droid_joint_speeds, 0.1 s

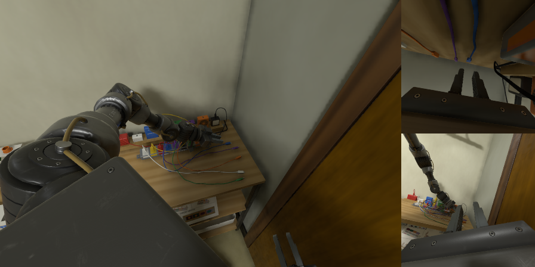R joints -8 25 -42 105 -6 32 -19, 360 -25 167, 50 78 38, 62 -63 48, 25. L joints 61 54 -119 74 24 7 -98, 622 395 51, 73 -46 -50, 53 85 0, 21. Torso joints 810. Base. Head 43 46. Camera 109 55 727, 51 47 -72, 68 -74 0

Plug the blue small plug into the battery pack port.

[0.00, 0.00, 0.00, 0.00, 0.00, 0.00, 0.00, 0.77, -0.03, -0.09, 0.02, -0.11, 0.00, 0.00, 0.03, 0.81, -0.001, 0.000, 0.000, 0.00, 0.00, 0.00]
